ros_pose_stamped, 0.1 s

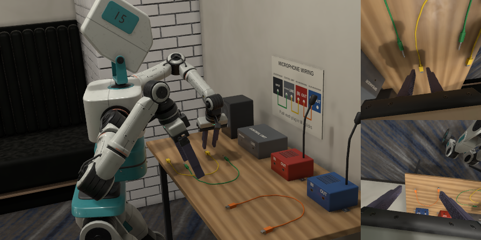R 276 -440 1052, 34 6 -94, -17 99 0, 128. L 430 252 837, -8 42 -91, -98 -20 -1, 37. Base. Camera 148 -1707 1609, 8 95 -31, 99 -10 -7
right_pose: {position: {x: 0.2757, y: -0.4402, z: 1.0518}, orientation: {x: -0.085, y: 0.981, z: 0.016, w: 0.175}}
right_gripper: {position: 0.1280}
left_pose: {position: {x: 0.4300, y: 0.2523, z: 0.8371}, orientation: {x: -0.757, y: 0.616, z: 0.165, w: 0.140}}
left_gripper: {position: 0.0367}
base: {forward: 0.0000, left: 0.0000, turn_left: 0.000}

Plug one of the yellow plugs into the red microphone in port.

right_pose: {position: {x: 0.2759, y: -0.4401, z: 1.0521}, orientation: {x: -0.084, y: 0.981, z: 0.016, w: 0.175}}
left_pose: {position: {x: 0.4280, y: 0.2601, z: 0.8196}, orientation: {x: -0.758, y: 0.616, z: 0.168, w: 0.136}}
left_gripper: {position: 0.0287}
base: {forward: -0.0002, left: 0.0000, turn_left: 0.000}
